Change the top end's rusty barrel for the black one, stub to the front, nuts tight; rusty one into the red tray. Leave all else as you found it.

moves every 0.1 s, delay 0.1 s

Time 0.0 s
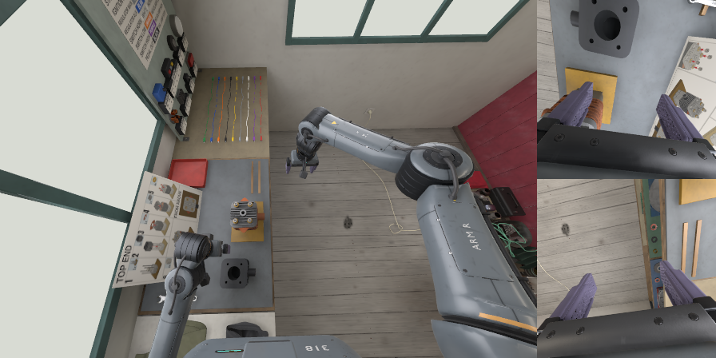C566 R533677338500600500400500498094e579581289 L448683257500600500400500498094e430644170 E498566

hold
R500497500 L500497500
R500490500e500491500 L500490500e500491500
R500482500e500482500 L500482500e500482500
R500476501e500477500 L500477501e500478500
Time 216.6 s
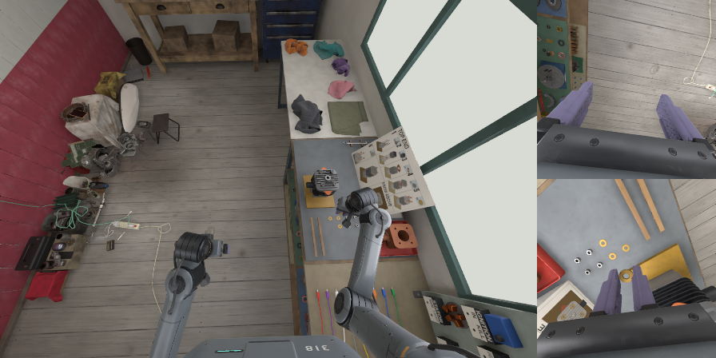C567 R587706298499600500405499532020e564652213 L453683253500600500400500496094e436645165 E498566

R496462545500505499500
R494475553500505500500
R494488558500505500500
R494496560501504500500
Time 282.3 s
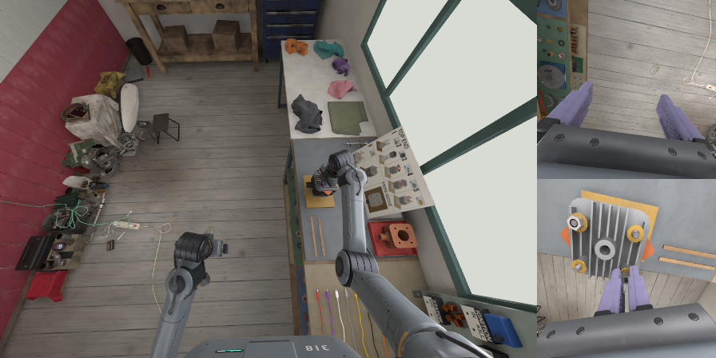C567 R568698329499600500531500405012e566645240 L453683253500600500400500496094e436645165 E498566

R500501501500555500500
R500501501500555500500
R500501501500556500500
R500501501500556500500
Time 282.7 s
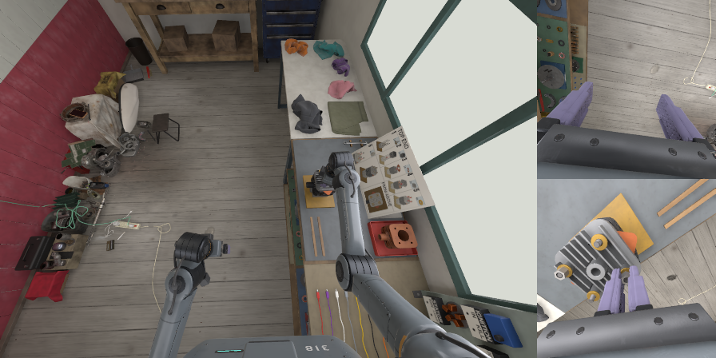C567 R568698329500600500450500413012e566645238 L453683253500600500400500496094e436645165 E498566

R500501500500556500500
R500501500500555500500
R500501500499555500500
R500501500500555500500
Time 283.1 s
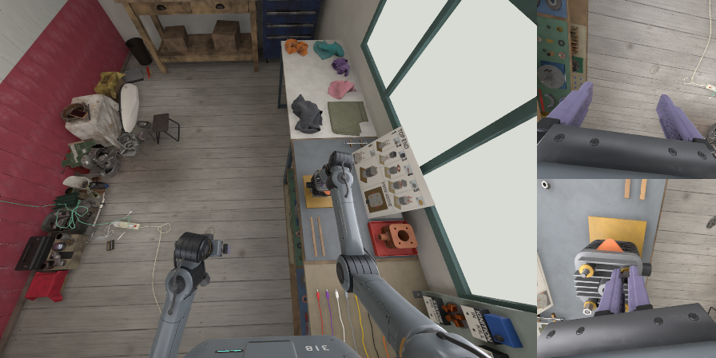C567 R568698329500600500402500479012e567645238 L453683253500600500400500496094e436645165 E498566

R500501500500555500500
R500501500500556500500
R500501500500556500500
R500501500500555501500e496493514
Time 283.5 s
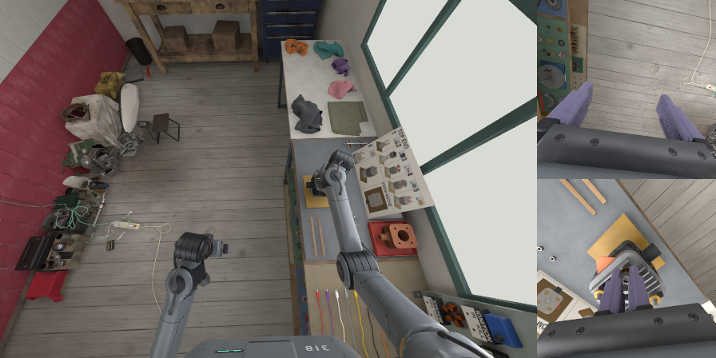C567 R568698329500600500419500558012e567644241 L453683253500600500400500496094e436645165 E498566

R500501500500555501500
R499501500499555500500
R499501500500555500500
R499501500500555500500e495496507
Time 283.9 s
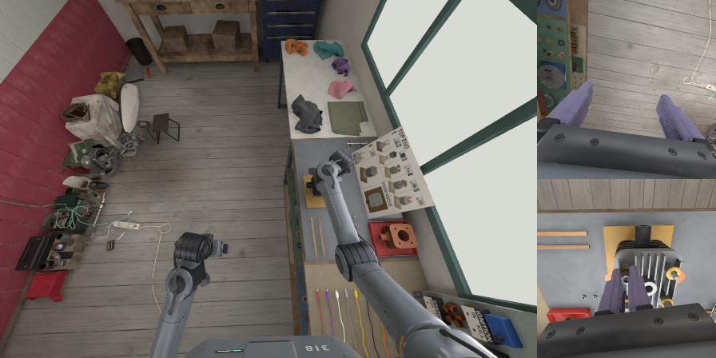C567 R568698328500600500488500599012e566641247 L453683253500600500400500496094e436645165 E498566

R500501500500555500500e498499502
R500501500500555500500e498500500
R500501500500556500500e498500500
R500501500500556500500e499500500
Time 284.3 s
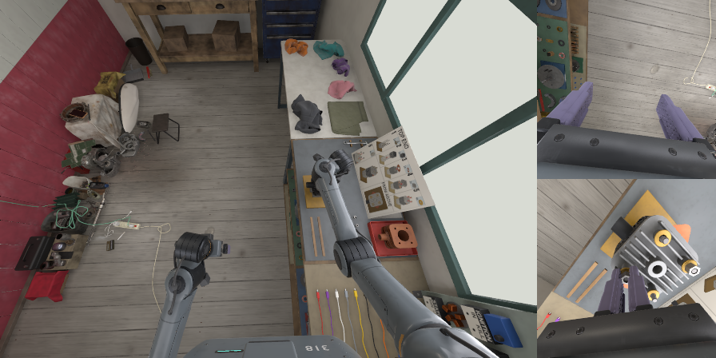C567 R568699328500600500565500576012e564640249 L453683253500600500400500496094e436645165 E498566

R500501500500555500500e499501499
R500501500500551500510e499500500
R500501500500535500500
R500501500500517500500e499500500
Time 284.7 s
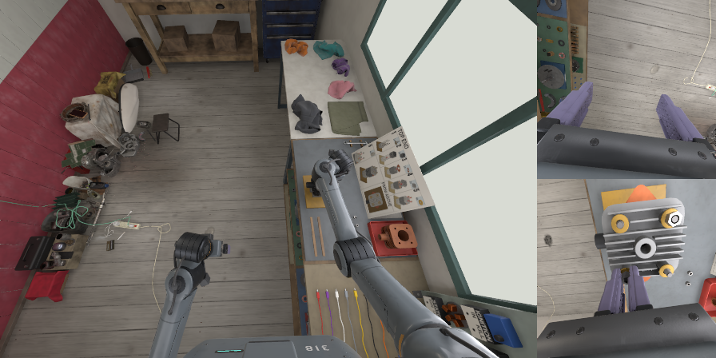C567 R568699328500600500600500504012e564640249 L453683253500600500400500496094e436645165 E498566

hold
hold
R499500501500500500500
hold
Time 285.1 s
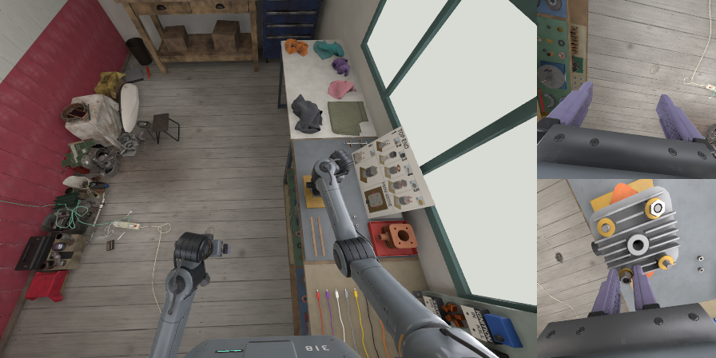C567 R568699328500600500599500489022e564640249 L453683253500600500400500496094e436645165 E498566

R500500500
hold
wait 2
R500500500500477500500
R500500500500454500500
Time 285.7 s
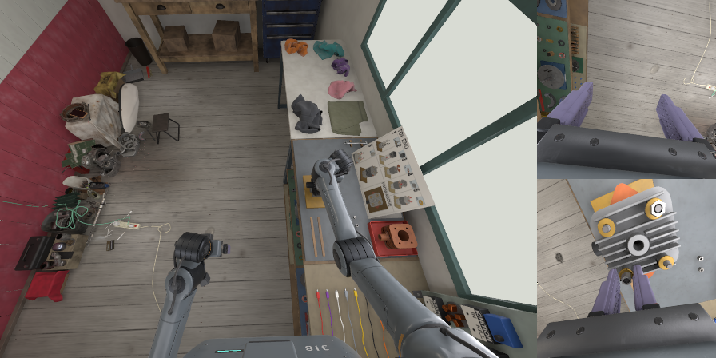C567 R568699329500600500599500489022e564640249 L453683253500600500400500496094e436645165 E498566

R500500499500446500500
R500500500500445500500
R500500500500445501500
R500500500500446501500
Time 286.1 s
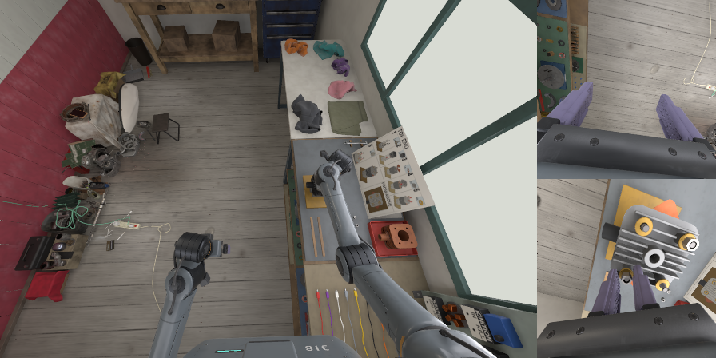C567 R568699329500600499580500561022e566643244 L453683253500600500400500496094e436645165 E498566

R500500500501446501500
R500500500501446501500
R500500500500446500500
R500500500500446500500
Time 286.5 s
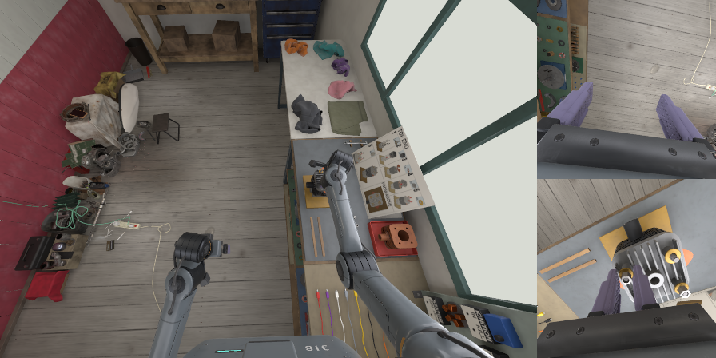C567 R568699328500600500509500600022e567645240 L453683253500600500400500496094e436645165 E498566

R500500500500446500500
R499501500500446501500
R500500500500446501500
R500500500501446500500
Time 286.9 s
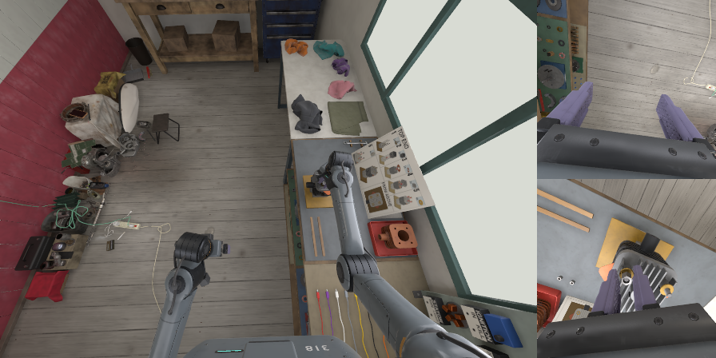C567 R568699329500600499432500574022e567645238 L453683253500600500400500496094e436645165 E498566

R500500500501446500500
R500500500500446500500
R501500501500446500500
R500500500500446500500
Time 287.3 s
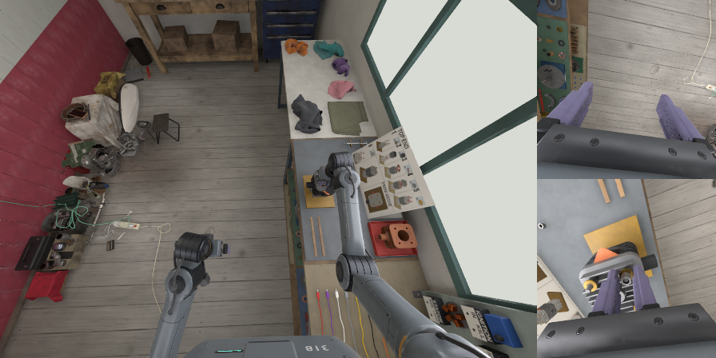C567 R568699329500600500400500500022e567645238 L453683253500600500400500496094e436645165 E498566

R500500500500446500500
R500500500500446500500
R500500500500446500500
R500500500499446500500
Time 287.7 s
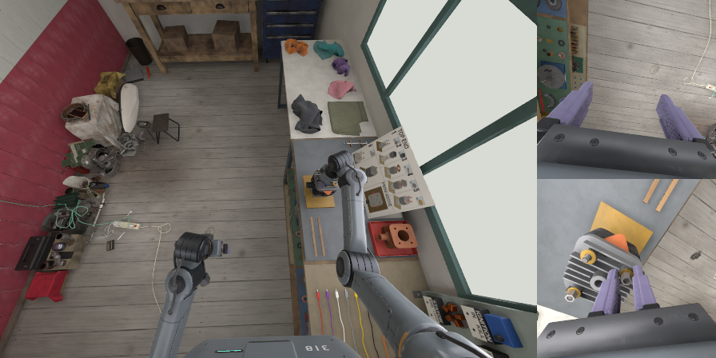C567 R568699329500600500433500426022e567644241 L453683253500600500400500496094e436645165 E498566

R500500500499446500500e503492515
R500499501500446501500
R500500500500446501500
R500500500500446500500e505494510
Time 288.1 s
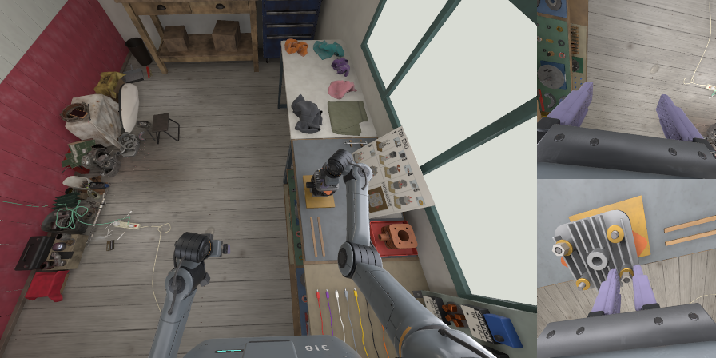C567 R568699329500600500509500400022e568642246 L453683253500600500400500496094e436645165 E498566

R500500500500446500500e502498504
R500500500500446500500e500499501
R500500499500446500500e500499501
R500500500500449500478e500500500
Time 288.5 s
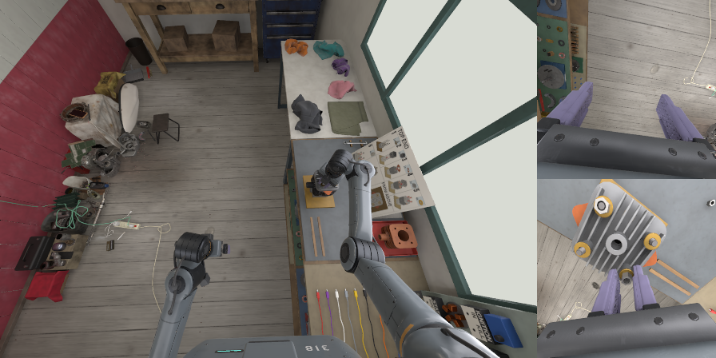C567 R568699328500600500579500439022e570640249 L453683253500600500400500496094e436645165 E498566

R500500500500466500500
R500500500500484500500e499501499
R500500501500495500500
hold
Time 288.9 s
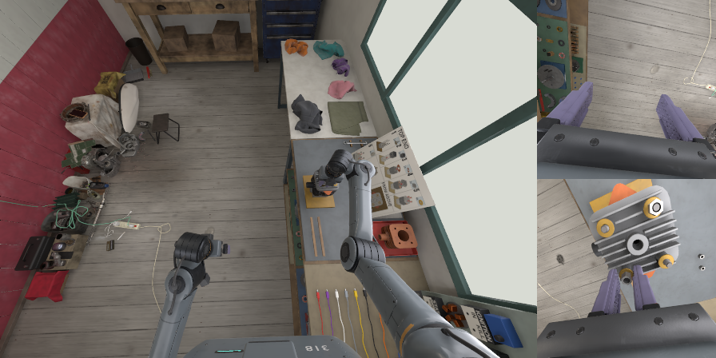C567 R568699329500600500599500488022e570640249 L453683253500600500400500496094e436645165 E498566

R500500500
R500500500500500500500
hold
hold
R500500500500523500500
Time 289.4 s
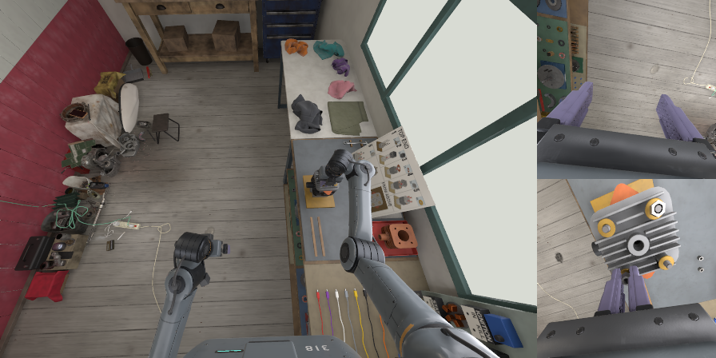C567 R568699329500600500599500489012e569640249 L453683253500600500400500496094e436645165 E498566

R500500500500546500500
R500500500500554500500
R500500500500555500500
R500500500500555500500
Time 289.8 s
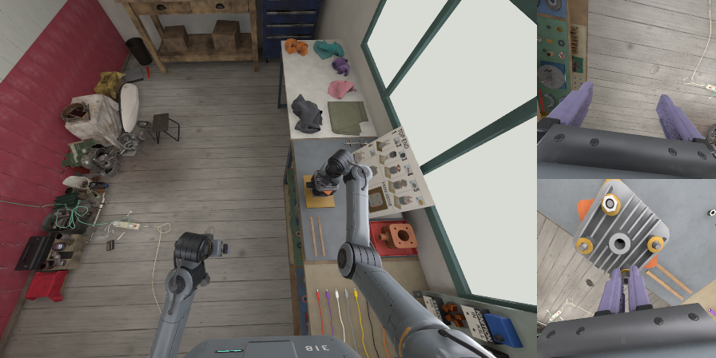C567 R568699329500600500572500431012e568642245 L453683253500600500400500496094e436645165 E498566

R500500500500555500500
R499500500500555500500
R499500500500555500500
R499500500500555500500
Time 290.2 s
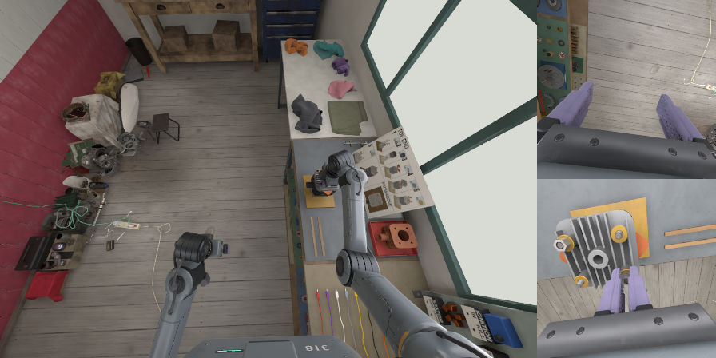C567 R568699329500600500497500400012e567644241 L453683253500600500400500496094e436645165 E498566

R500500500500555500500
R500500500500555500500
R500500500500554500500
R500500500500554500500
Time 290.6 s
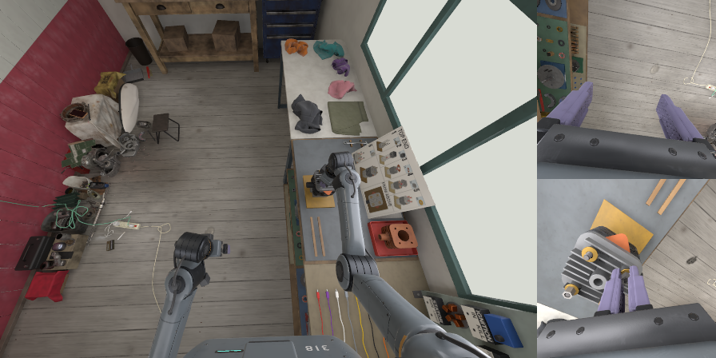C567 R568699328500600500424500436012e567645238 L453683253500600500400500496094e436645165 E498566

R500500501500555500500
R500500501500555500500
R500500501500554500500
R500500501500554500500
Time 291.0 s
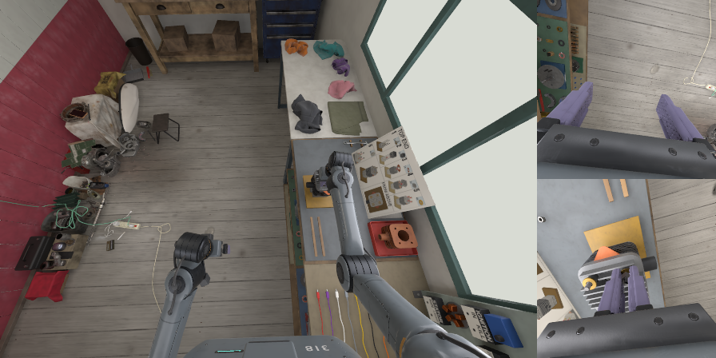C567 R568699328500600500401500514012e567645238 L453683253500600500400500496094e436645165 E498566

R500500501500554500500
R500500501500555500500
R500500500500555500500
R500500500500554500500
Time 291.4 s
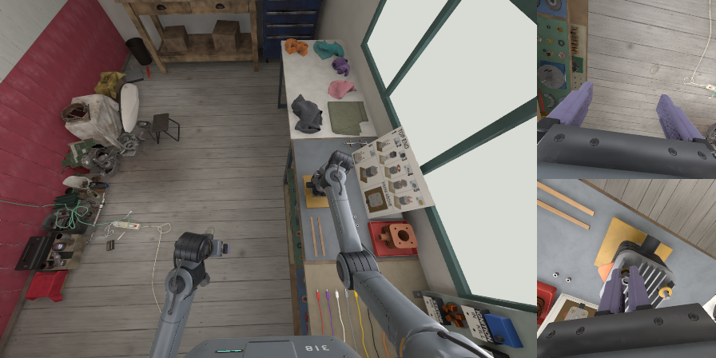C567 R568699328500600500444500583012e567644240 L453683253500600500400500496094e436645165 E498566

R500500500500554500500
R500500500500555500500
R500500500500555500500e493491516
R500500500500554500500
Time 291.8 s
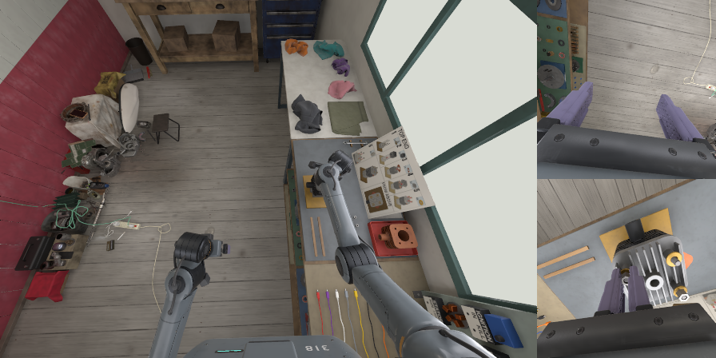C567 R568699328500600500523500597012e566642244 L453683253500600500400500496094e436645165 E498566

R500500500500554500500e495495509
R500500500500555500500e499500501
R500500500500555500500e500500500
R500500500500555500500e499500501
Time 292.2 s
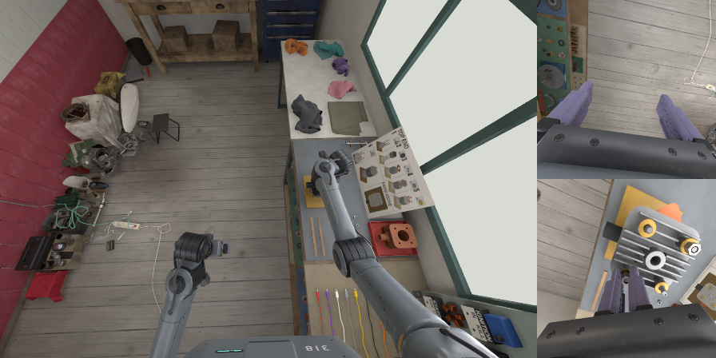C567 R568699329500600500588500548012e564640249 L453683253500600500400500496094e436645165 E498566

R500500500500551500510e500500500
R500500500500534500500
R500500500500516500500e501501499
R500500500500506500500
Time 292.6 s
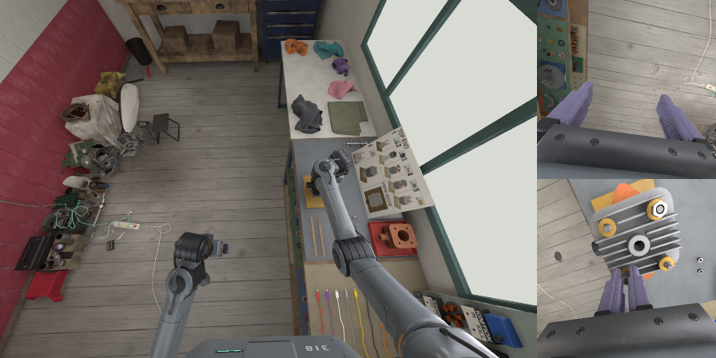C567 R568699329500600500599500488012e564640249 L453683253500600500400500496094e436645165 E498566

hold
hold
hold
hold
R500500500500477500500
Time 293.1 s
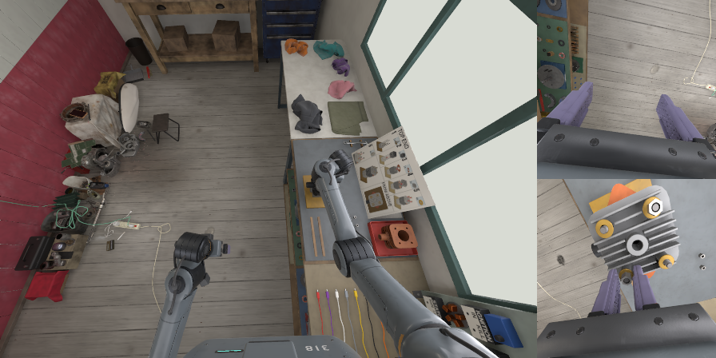C567 R568699329500600500599500485022e564640249 L453683253500600500400500496094e436645165 E498566

R500500500500454500500
R500500499500446500500
R500500500500445501500
R500500500500445501500
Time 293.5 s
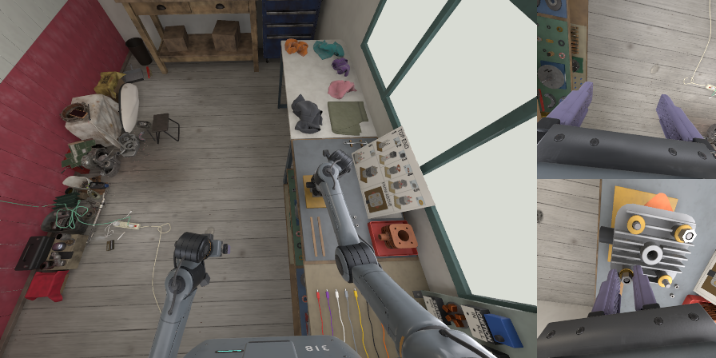C567 R568699329500600500587500549022e566642245 L453683253500600500400500496094e436645165 E498566

R500500500501446500500
R500500500501446500500
R500500500500446501500
R500500500500446501500
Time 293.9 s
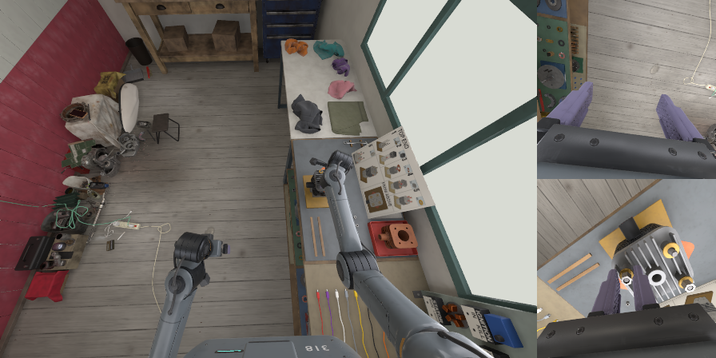C567 R568699329500600500522500597022e567644241 L453683253500600500400500496094e436645165 E498566

R500500500500446500500
R500500500500446500500
R500500500500446501500
R500500500500446501500
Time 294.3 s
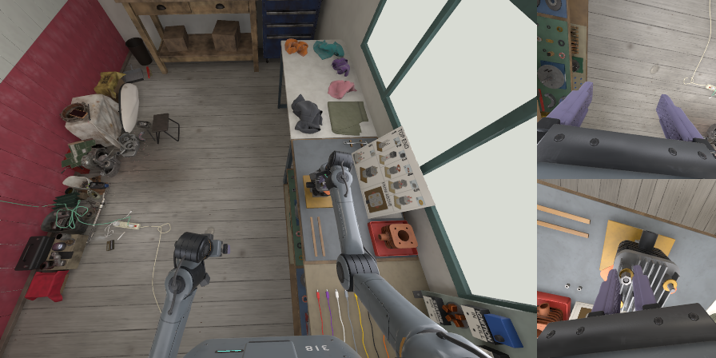C567 R568699329500600499443500582022e567645239 L453683253500600500400500496094e436645165 E498566

R500500500501446500500
R500500500501446500500
R500500500500446500500
R500500501500446500500
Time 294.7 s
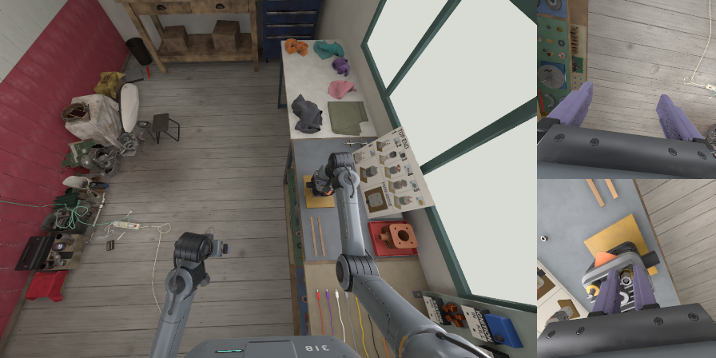C567 R568699328500600500401500514022e567646238 L453683253500600500400500496094e436645165 E498566

R500500500500446500500
R500500499500446500500
R500500500500446501500
R500500501500446501500e502493513
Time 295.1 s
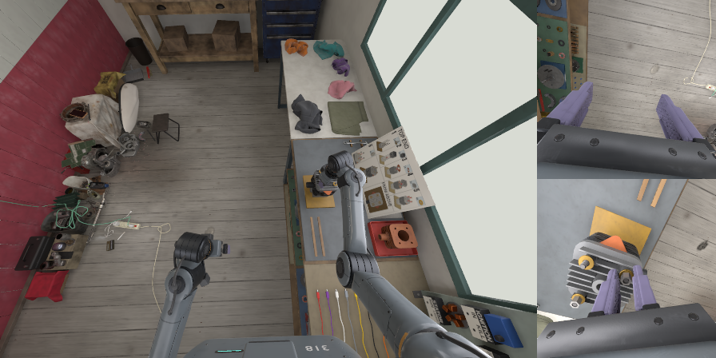C567 R568699328500600500423500436022e567645240 L453683253500600500400500496094e436645165 E498566

R500500501500445500500
R500500500500445500500
R500500499500446500500
R500499500500446500500
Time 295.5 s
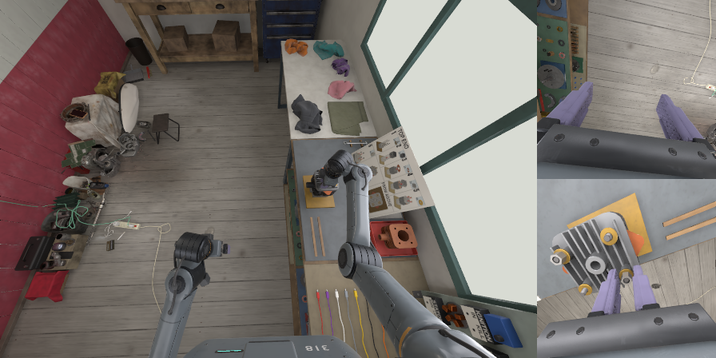C567 R568699328500600500496500400022e568642245 L453683253500600500400500496094e436645165 E498566

R501500500500446500500e504495508
R500500500500446500500e501498504
R500501499500446500500e500499501
R500500501500446500500e499500500
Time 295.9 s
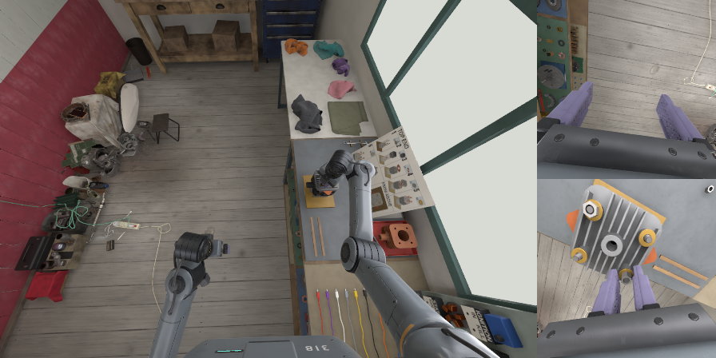C567 R568699328500600500571500429022e570640249 L453683253500600500400500496094e436645165 E498566

R500500500500450500478e499500499
R500500500500466500500
R500500500500484500500
R500499500500494500500
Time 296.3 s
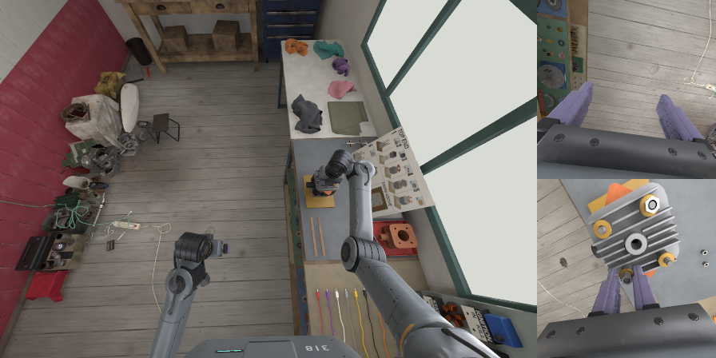C567 R568699329500600500599500483022e570640249 L453683253500600500400500496094e436645165 E498566

R500500500
hold
hold
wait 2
R500501500500524500500
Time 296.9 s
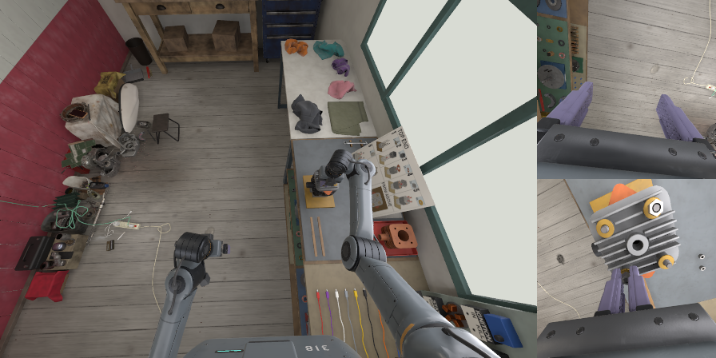C567 R568699329500600500599500486012e570639249 L453683253500600500400500496094e436645165 E498566

R500501500500547500500
R500501500500554500500
R500501500500555500500
R500501500500555500500
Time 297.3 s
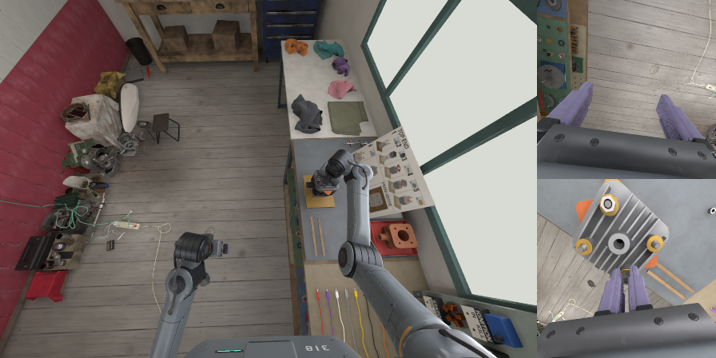C567 R568699329500600500571500430012e568642246 L453683253500600500400500496094e436645165 E498566

R500501500500555500500
R499501500500555500500
R499501500500555500500
R499501500500555500500
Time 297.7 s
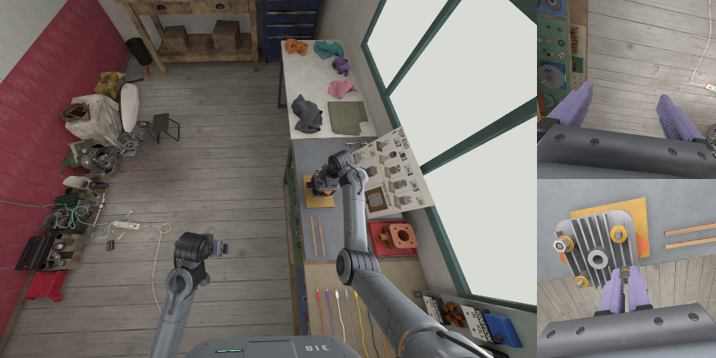C567 R568699329500600500496500400012e567644241 L453683253500600500400500496094e436645165 E498566

R500501500500555500500
R500501500500555500500
R500501500500555500500
R500501500500554500500
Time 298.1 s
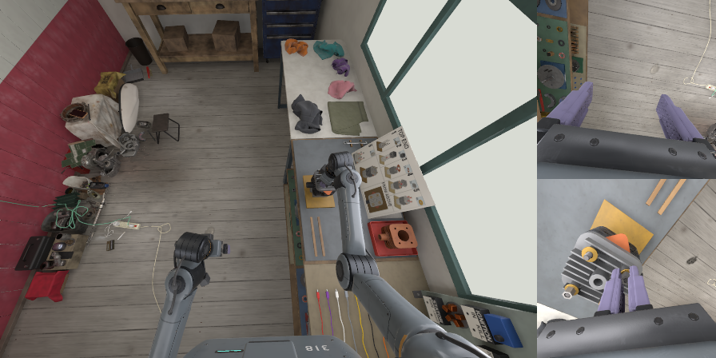C567 R568699328500600500424500435012e567645238 L453683253500600500400500496094e436645165 E498566

R500501500500554500500
R500501501500555500500
R500501501500555500500
R500501501500554500500
